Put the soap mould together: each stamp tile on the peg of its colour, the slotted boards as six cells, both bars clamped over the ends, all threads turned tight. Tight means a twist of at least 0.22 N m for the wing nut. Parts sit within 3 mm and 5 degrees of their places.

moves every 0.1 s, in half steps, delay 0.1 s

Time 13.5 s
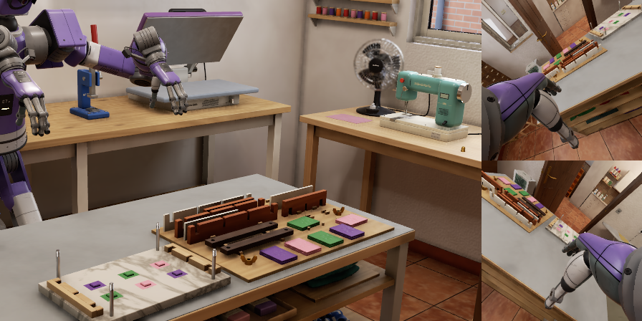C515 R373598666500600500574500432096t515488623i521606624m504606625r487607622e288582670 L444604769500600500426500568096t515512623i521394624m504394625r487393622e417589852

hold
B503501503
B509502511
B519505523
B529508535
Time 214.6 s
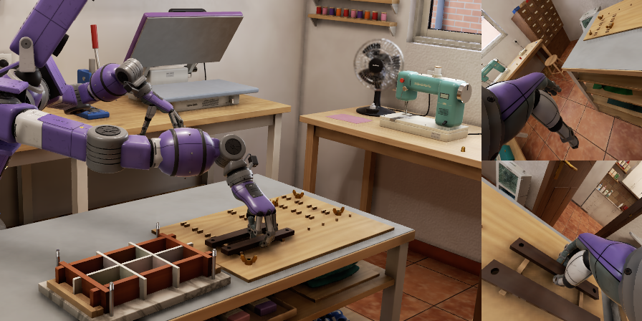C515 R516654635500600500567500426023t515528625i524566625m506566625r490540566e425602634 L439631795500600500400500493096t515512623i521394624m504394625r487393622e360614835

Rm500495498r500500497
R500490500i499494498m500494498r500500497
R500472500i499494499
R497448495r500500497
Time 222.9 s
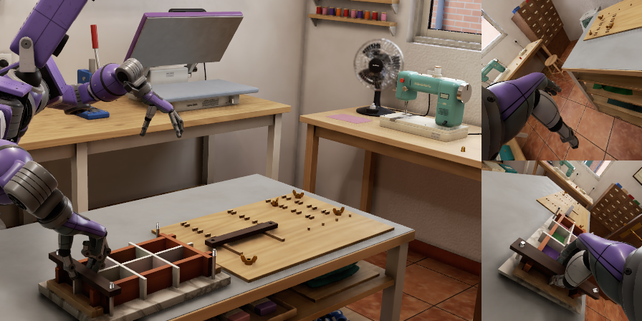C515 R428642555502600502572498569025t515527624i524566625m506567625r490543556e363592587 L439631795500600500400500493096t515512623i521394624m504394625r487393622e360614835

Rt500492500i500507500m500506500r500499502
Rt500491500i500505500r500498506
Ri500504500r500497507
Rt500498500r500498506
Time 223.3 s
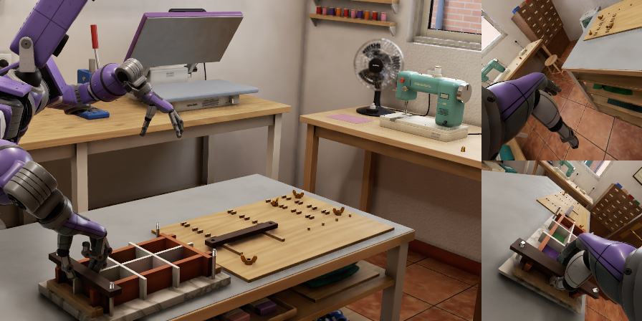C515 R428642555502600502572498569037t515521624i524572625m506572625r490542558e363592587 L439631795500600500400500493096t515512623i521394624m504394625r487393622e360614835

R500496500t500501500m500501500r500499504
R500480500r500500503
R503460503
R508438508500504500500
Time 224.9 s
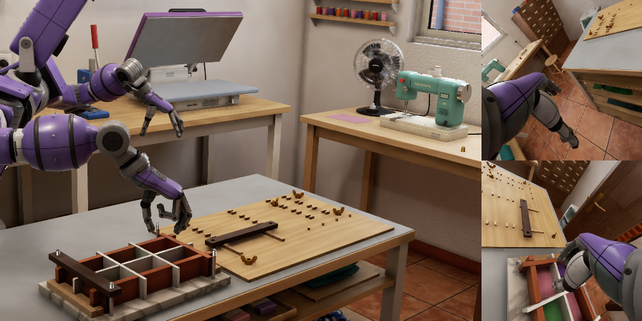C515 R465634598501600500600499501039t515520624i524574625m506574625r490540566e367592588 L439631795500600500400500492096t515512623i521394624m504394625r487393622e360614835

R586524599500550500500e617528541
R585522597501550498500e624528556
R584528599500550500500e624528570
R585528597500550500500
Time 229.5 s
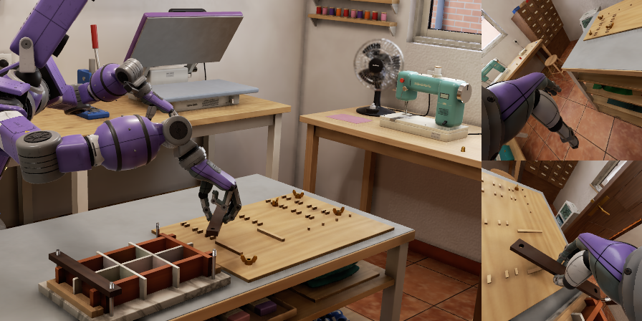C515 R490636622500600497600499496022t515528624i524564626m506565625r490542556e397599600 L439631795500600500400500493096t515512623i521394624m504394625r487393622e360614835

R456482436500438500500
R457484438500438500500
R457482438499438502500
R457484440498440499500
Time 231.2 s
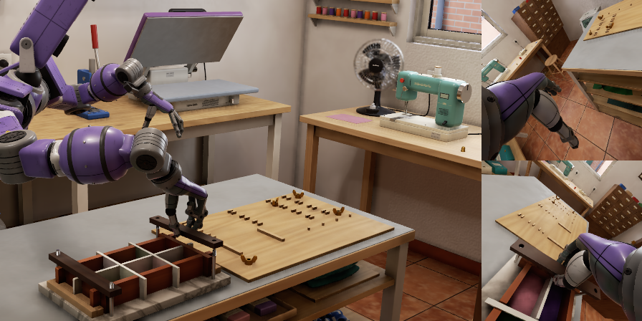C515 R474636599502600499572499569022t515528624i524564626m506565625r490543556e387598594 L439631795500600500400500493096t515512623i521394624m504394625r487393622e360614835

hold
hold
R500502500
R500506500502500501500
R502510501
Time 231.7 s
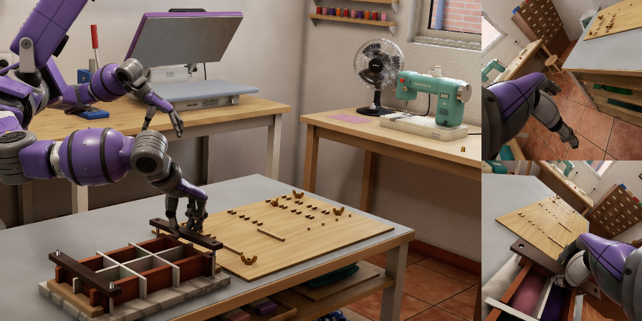C515 R474637599502600499572499569022t515528624i524564626m506565625r490543556e387598594 L439631795500600500400500493096t515512623i521394624m504394625r487393622e360614835

R502510501504500501500
R502512501503500503500
R501512498
R501512498501500502500
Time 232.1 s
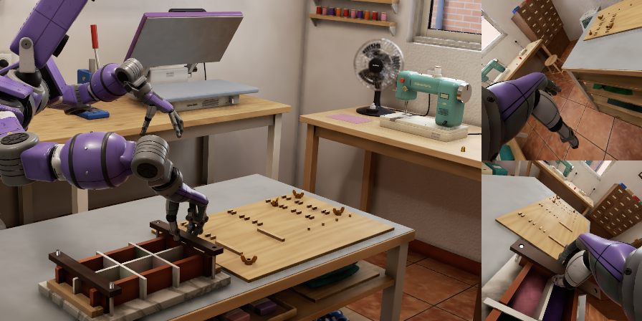C515 R474639599500600502572499569022t515528624i524564626m506565625r490543556e388599594 L439631795500600500400500493096t515512623i521394624m504394625r487393622e360614835

R501512498
R500512500
R500508500
R500506500
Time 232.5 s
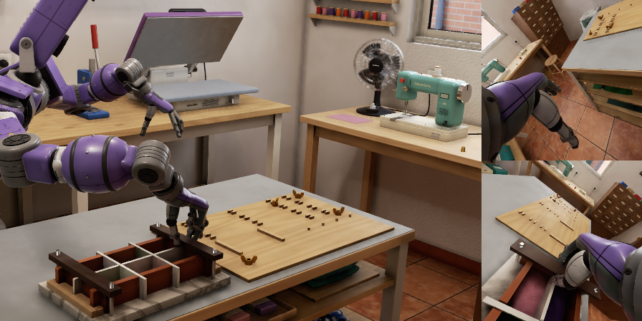C515 R474641598500600502572499569022t515528624i524564626m506565625r490543556e388600595 L439631795500600500400500493096t515512623i521394624m504394625r487393622e360614835

R500500500
hold
hold
hold
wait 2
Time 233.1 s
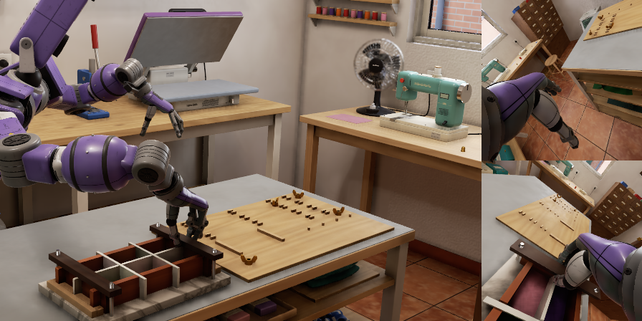C515 R474641598499600502572499569022t515528624i524564626m506565625r490543556e388600595 L439631795500600500400500493096t515512623i521394624m504394625r487393622e360614835

R500502500
R500504500502500501500
R500506500
R500506500502500501500
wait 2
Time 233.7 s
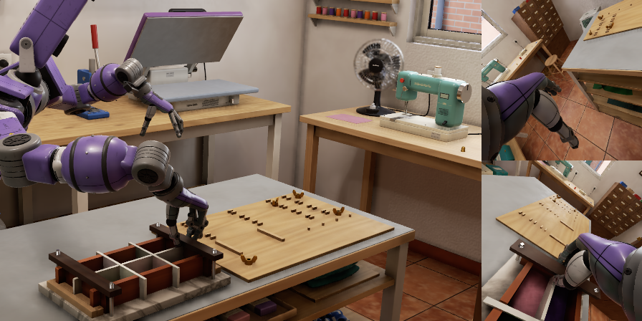C515 R474641598499600503572498569022t515528624i524564626m506565625r490543556e388600595 L439631795500600500400500493096t515512623i521394624m504394625r487393622e360614835

hold
R500502500
hold
R500504500
R500508500
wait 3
R500504500500502500500
R500502500
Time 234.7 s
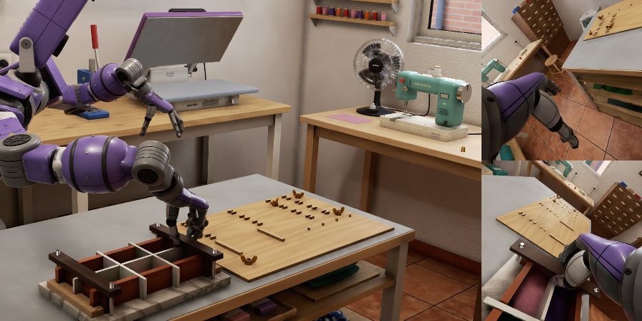C515 R474641598499600503572498569022t515528624i524564626m506565625r490543556e388600595 L439631795500600500400500493096t515512623i521394624m504394625r487393622e360614835

hold
R500506500501500498500
R500508500
hold
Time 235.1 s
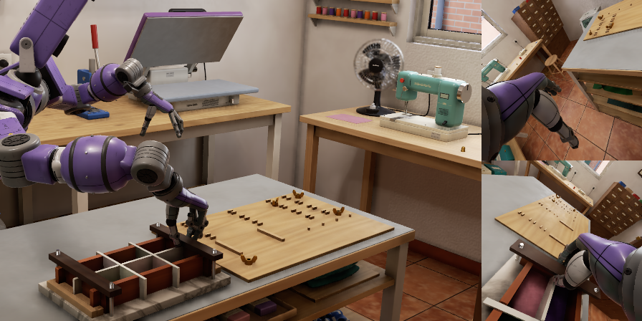C515 R474641598500600503573498568022t515528624i524564626m506565625r490543556e388600595 L439631795500600500400500493096t515512623i521394624m504394625r487393622e360614835

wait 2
R502504501
R502502501
R500506500
R500508500
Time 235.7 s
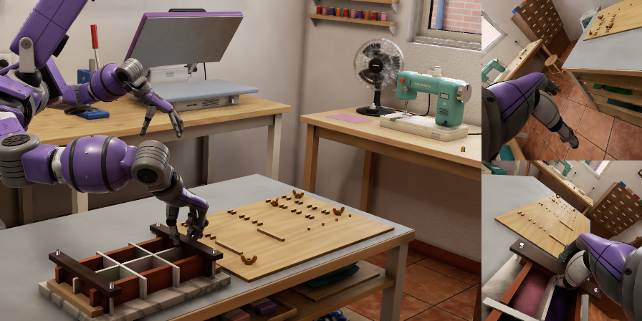C515 R474641598500600503573498568022t515528624i524564626m506565625r490543556e388600595 L439631795500600500400500493096t515512623i521394624m504394625r487393622e360614835

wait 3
R500506500
R500502500
R500504500
R500508500
R500510500
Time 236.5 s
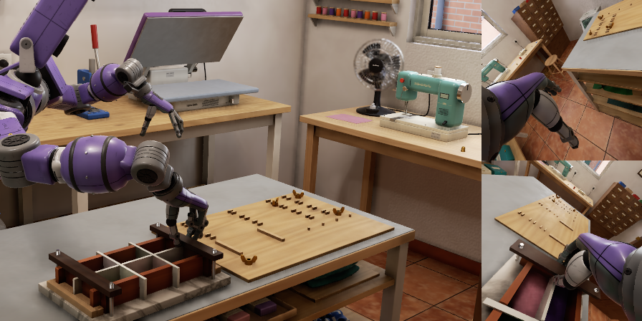C515 R474641599500600503573498568022t515528624i524564626m506565625r490543556e388600595 L439631795500600500400500493096t515512623i521394624m504394625r487393622e360614835

hold
R501500498
hold
R502502501
hold
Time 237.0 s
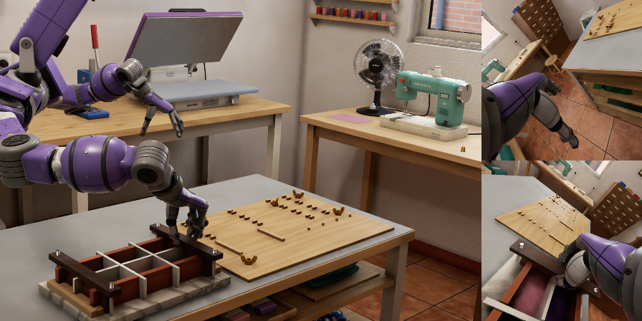C515 R474641598500600503573498568022t515528624i524564626m506565625r490543556e388600595 L439631795500600500400500493096t515512623i521394624m504394625r487393622e360614835

hold
R500502500
Rt501510498i500494498m499495499
Rt501504499i500497499m500498499
Rt500499500i500501500m501500500
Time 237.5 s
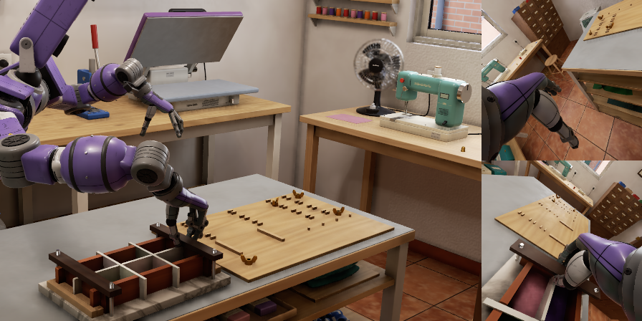C515 R474641599500600503573498568022t515528624i524564625m506565625r490543556e388600595 L439631795500600500400500493096t515512623i521394624m504394625r487393622e360614835

Rt500499500m500501500
Rt500498500i499502500m500502500
Rt500497500i500502500m500502500
Rt500495500i500504500m500504500
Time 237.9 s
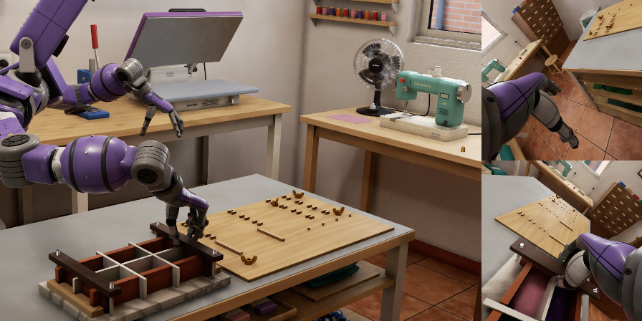C515 R474641599500600503573498568025t515527624i524566626m506566625r490543556e388600595 L439631795500600500400500493096t515512623i521394624m504394625r487393622e360614835

Rt500491500i500507500m500507500r500498504
Rt500491501r500497506
Rt501492501r500498508
Rt501494501
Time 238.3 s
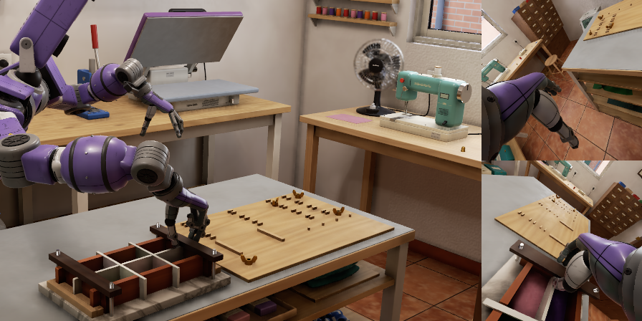C515 R474641599500600503573498568037t515521624i524573626m507573625r490541559e388600595 L439631795500600500400500493096t515512623i521394624m504394625r487393622e360614835

R500490500r500500504
R500476500
R500464500500500500500t500501500
R500464500t500504500r500500501
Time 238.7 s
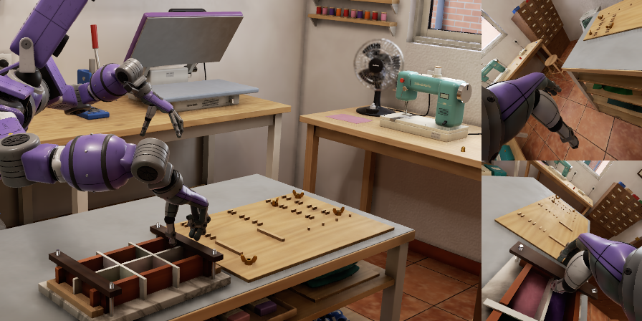C515 R474639599500600503573498568044t516515625i524574626m507574625r490540565e388599595 L439631795500600500400500493096t515512623i521394624m504394625r487393622e360614835

R502474501
hold
R500498500
hold
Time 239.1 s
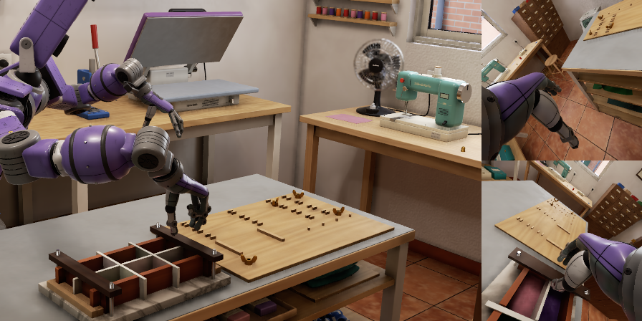C515 R474634599500600503573498568040t516519625i524574626m507574625r490540566e389598595 L439631795500600500400500493096t515512623i521394624m504394625r487393622e360614835

hold
Rt499499500i500503501m500501500
Rt499491501i500512502m499507501r500499508
Rt499480501i499521501m499518502r499502529
Rt500474499i497523499m498525501r498530552
Rt500478497i498519497m498524499r497558546
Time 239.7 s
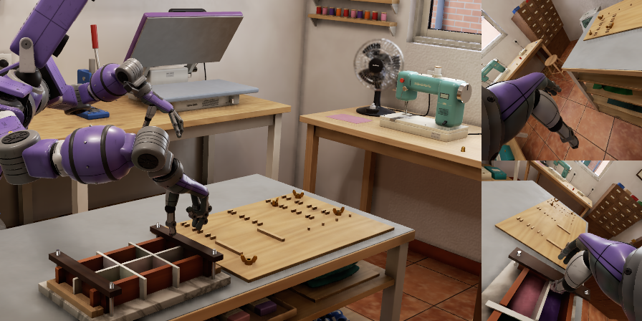C515 R474634599500600503573498568059t515510626i524586628m506582627r490538577e389598595 L439631795500600500400500493096t515512623i521394624m504394625r487393622e360614835

Ri499511497r499557524
Rm499507498
Rr500515498
Rt501500500i499500500m500500499r500504499
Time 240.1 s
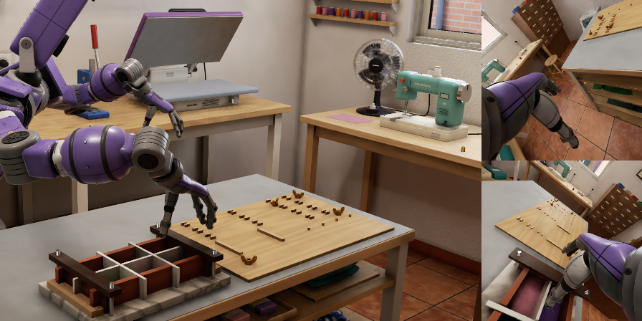C515 R474634599500600503573498568096t515488623i521603625m504605626r488597623e389598595 L439631795500600500400500493096t515512623i521394624m504394625r487393622e360614835

R512500503500508500500t500506501i500495500m500494500r500494499
R529500508500522500500t500512501i500490500m500488500r500489500
R552500515498538499500t500515501m500487501r500489500
R574500519498552501500t500513500i500495498m500488500r500488500
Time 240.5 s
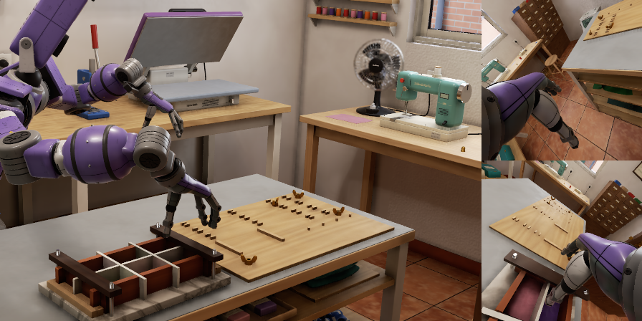C515 R476634599500600503577498563089t515494624i521596627m504600625r488595622e390598595 L439631795500600500400500493096t515512623i521394624m504394625r487393622e360614835

R587500522498562499500t500512500i500494499m500488500r500488500
R591500524498566499500t500511500i500489500m500488500r500495500
R591504524496566499500t500505500i500489500m500495500r500495500
R591506524496566499500t500504500i500495500m500495500e567490550
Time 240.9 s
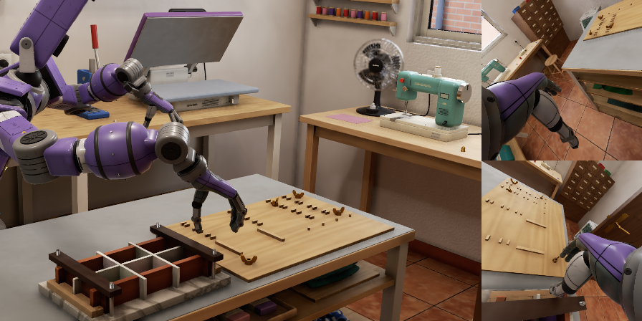C515 R493634603499600502596500528060t515510624i521586625m504584625r488582622e398599600 L439631795500600500400500492096t515512623i521394624m504394625r487393622e360614835

R576524519496554499500t500501500m500499500
R554544513498540499500t500505500i500498500m500497500
R529552506498524499500t500501500i500498500
R512546501t500503500i500497500
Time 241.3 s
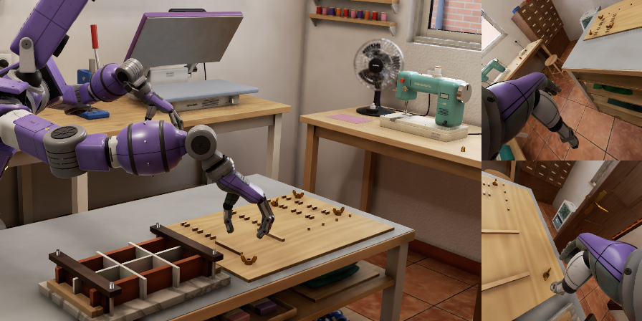C515 R508639608499600501599501490051t515514624i521581625m504580625r488579622e410598611 L439631795500600500400500492096t515512623i521394624m504394625r487393622e360614835

R502530499t500499500i500499500
hold
hold
hold
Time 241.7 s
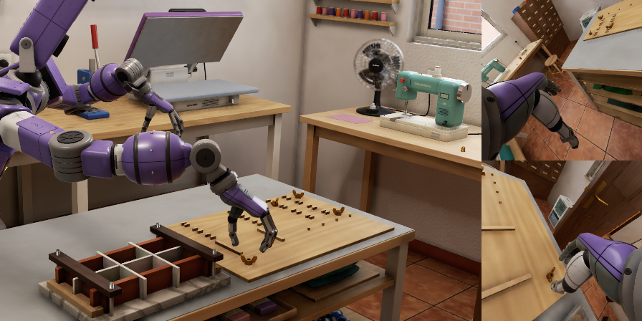C515 R510645608500600500599500485048t515515624i521578625m504579625r488579622e411601612 L439631795500600500400500493096t515512623i521394624m504394625r487393622e360614835

R498512499
R498522499
R500530500
R502530501
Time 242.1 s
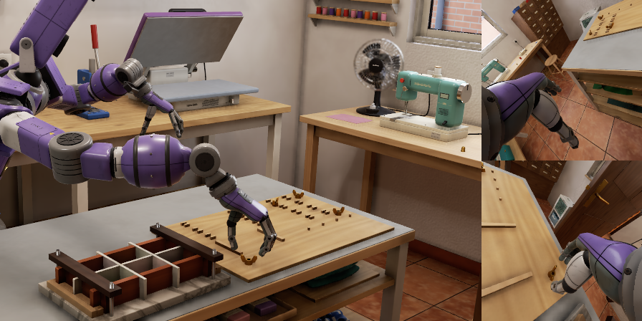C515 R509648608500600500599500485049t515515624i521578625m504579625r488579622e411602612 L439631795500600500400500493096t515512623i521394624m504394625r487393622e360614835

R500530500
R501522498
hold
R500504500
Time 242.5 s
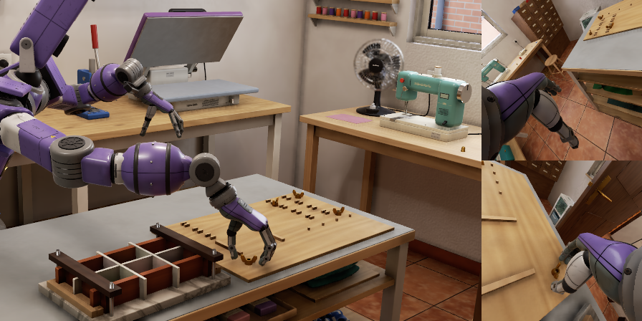C515 R510654608500600500599500485049t515515624i521578625m504579625r488579622e411604612 L439631795500600500400500493096t515512623i521394624m504394625r487393622e360614835

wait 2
Rt500506500i500494500m500494500r500494500
Rt500511500i500489500m500489500r500489500
Rt500512500i500489500m500489500r500489500
Rt500504499i500498499m500499499r500494500
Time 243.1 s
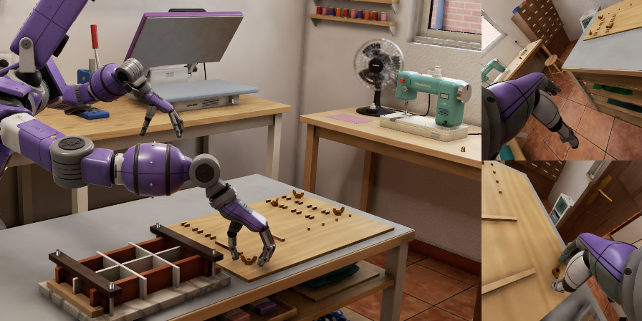C515 R510654608500600500599500485038t515520624i521573626m504573626r488574622e411605612 L439631795500600500400500493096t515512623i521394624m504394625r487393622e360614835

Rt501506498i500497498m500501499
Rt501510497i500494498m500501499
Rt501509498
Ri499492499m500498500r500499500
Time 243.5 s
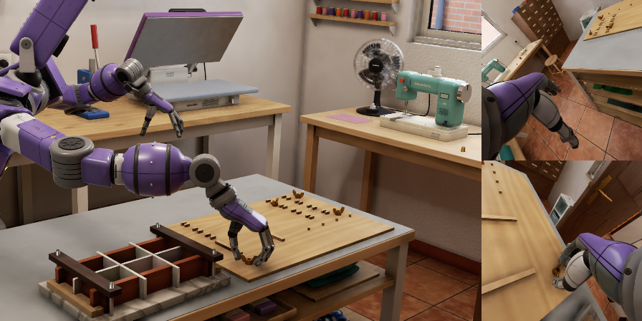C515 R510654608500600500599500485033t515523624i521572625m504570625r488568622e411605612 L439631795500600500400500493096t515512623i521394624m504394625r487393622e360614835

hold
Rt501508499r500498500
Ri500491499m500499500
R500490500
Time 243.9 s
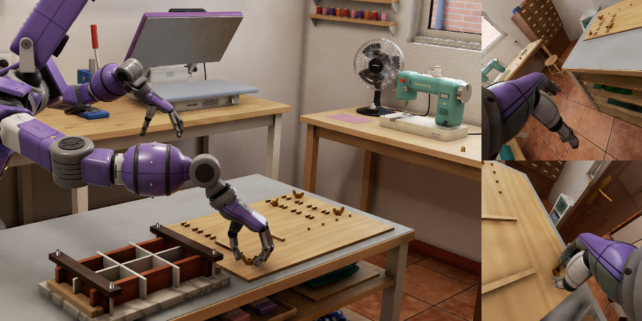C515 R509654608500600500599500485031t515524624i521572625m504568624r488567622e411605612 L439631795500600500400500493096t515512623i521394624m504394625r487393622e360614835

R500474500t502510498i500490498m500499500r500499500
R500452500
R498432499
R487420496500502500500e488464484
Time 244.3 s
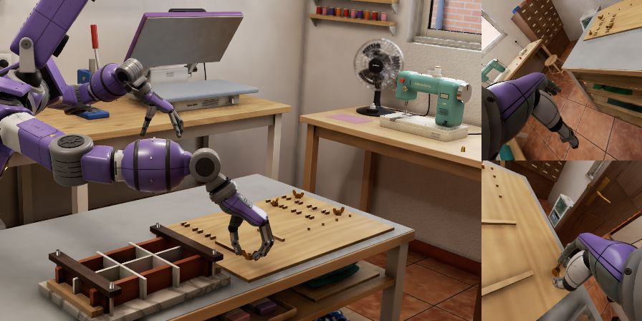C515 R510649608500600500599500485031t515524624i521571626m504567624r488565622e411603612 L439631795500600500400500493096t515512623i521394624m504394625r487393622e360614835

R472420490500504500500e475464472
R445436480500510500500e451474453
R415456470500514500500
R393478459502518501500
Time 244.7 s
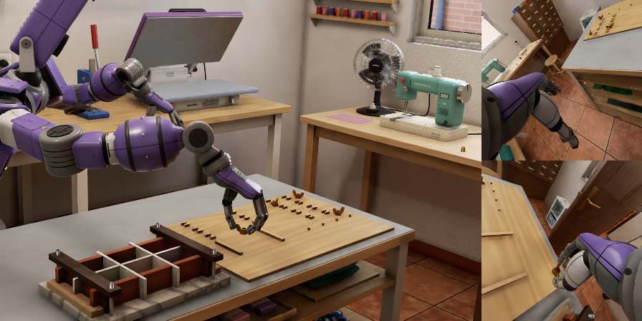C515 R504633606500600500598499482031t515524624i521571626m504567624r488565622e406596606 L439631795500600500400500493096t515512623i521394624m504394625r487393622e360614835

R385492457501520502500
R383496457501520502500
R383498459501520502500
R380498456502520501500
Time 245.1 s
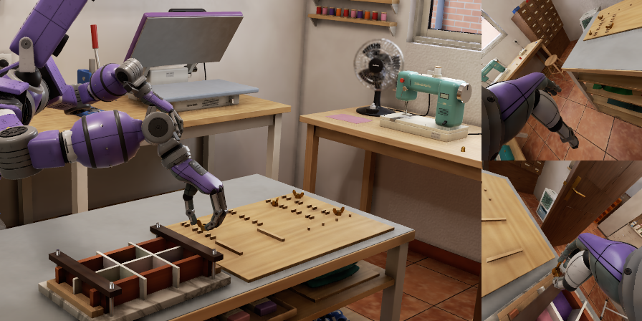C515 R481630597500600499595499469031t515524624i521571626m504567624r488565622e384595593 L439631795500600500400500493096t515512623i521394624m504394625r487393622e360614835

R381498458502520501500
R381498456501522502500
R383496457501522502500e388480493
R383498457501520502500e385482503
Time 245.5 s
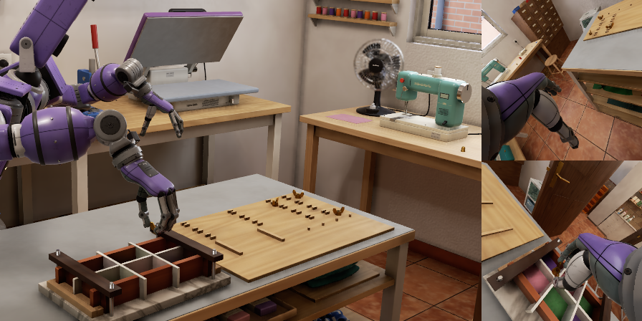C515 R457629588501600500589499455031t515524624i521571626m504567624r488565622e360590587 L439631795500600500400500493096t515512623i521394624m504394625r487393622e360614835

R381498458502520501500e387484512
R380496456499520502500e388482520
R381496456499520502500e394484528
R392500461501518502500e401492532
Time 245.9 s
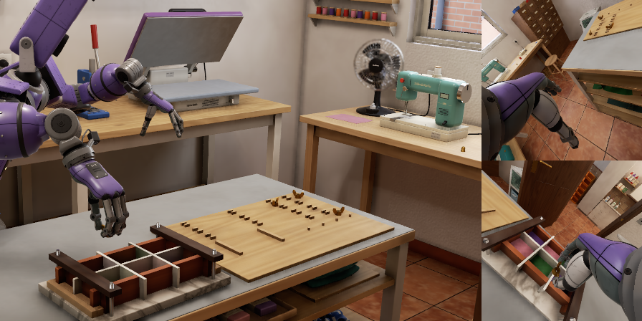C515 R432629579501600499582499442031t515524624i521571626m504567624r488565622e336586589 L439631795500600500400500493096t515512623i521394624m504394625r487393622e360614835

R407502468502516501500
R432508475500512500500
R465518486
R489520495
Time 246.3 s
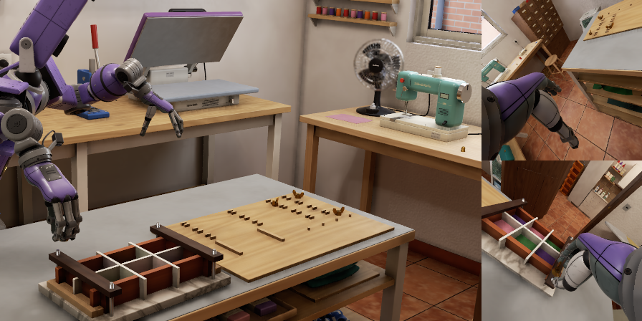C515 R413629572501600500574499433031t515524624i521571626m504567624r488565622e319585595 L439631795500600500400500493096t515512623i521394624m504394625r487393622e360614835

R498512499501502502500
hold
hold
hold
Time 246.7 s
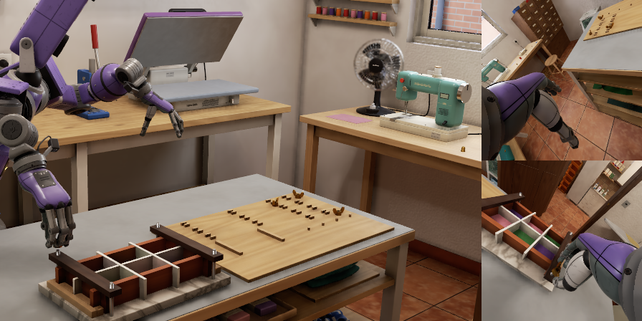C515 R411632571500600500573500432031t515524624i521571626m504567624r488565622e318585596 L439631795500600500400500493096t515512623i521394624m504394625r487393622e360614835

R502502501
R502508501
R500512500
R500512500t503510498i499490498m500499500r500499500
R500510500
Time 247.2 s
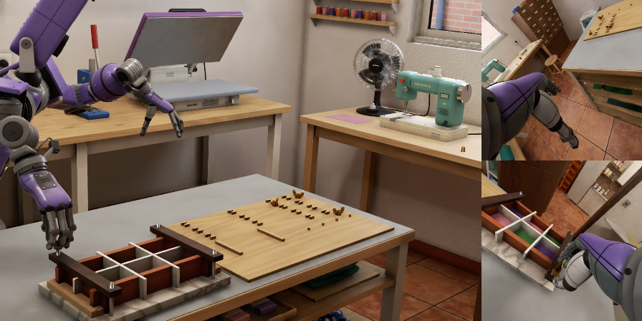C515 R411633571500600500573500432031t515524624i521571626m504567624r488565622e318585596 L439631795500600500400500493096t515512623i521394624m504394625r487393622e360614835

R500510500
R500508500
hold
hold
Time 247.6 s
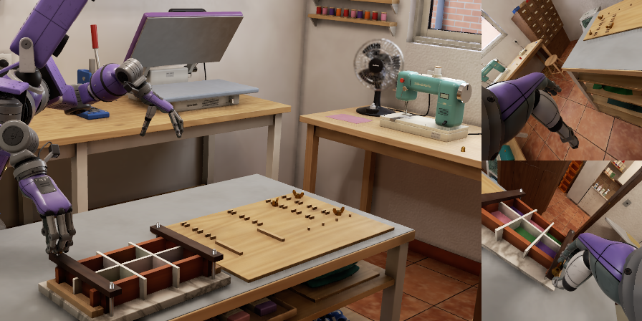C515 R411635571500600500573500432030t516523624i521571626m504566624r488564622e318585596 L439631795500600500400500493096t515512623i521394624m504394625r487393622e360614835

Rt501509498i500492498
Rt500504500i500497500
R500500500499500498500t500499500i500501500
Ri500501500m500501500r500501500
R500502500500500500500t501499500i500502500m500503500r500503500
R500502500499494502500t501498500i500502500m500504500r500504500
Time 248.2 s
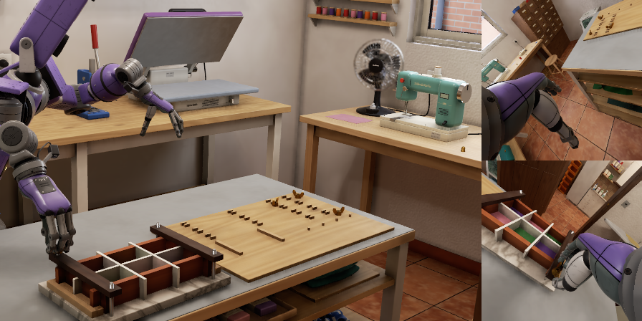C515 R411635571501600499573499432033t515522624i521572626m504566624r488564622e317585596 L439631795500600500400500493096t515512623i521394624m504394625r487393622e360614835

R500502500500470500500t501496500i500504500m500506500r500506500e493506504
R501500498500444500500t500494500i500504500m500508501r500510500
R501500496500422500500t499496500r500510500e493518502
R503500497500412500500
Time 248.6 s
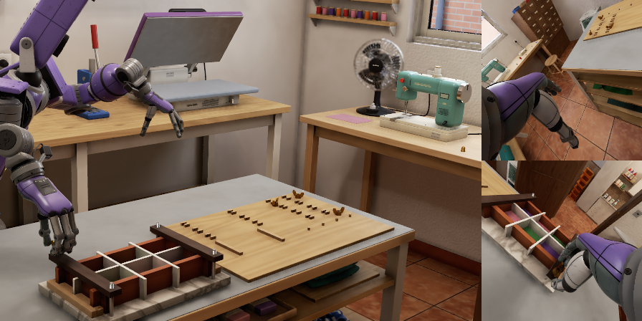C515 R411636571500600500586500448042t516518624i521576626m504573625r488571622e316586597 L439631795500600500400500493096t515512623i521394624m504394625r487393622e360614835

R504502499500404500500t499500500e525540484
R508502500500398500500
R511502505500394500500
R510502507500392500500
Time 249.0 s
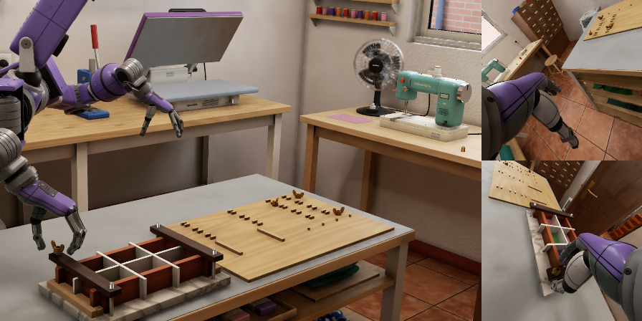C515 R412636571500600500599500512046t515516624i521577626m504577625r488578622e321592594 L439631795500600500400500493096t515512623i521394624m504394625r487393622e360614835

R510502509500408500500e578512474
R505502505500452500500
R501500502
hold
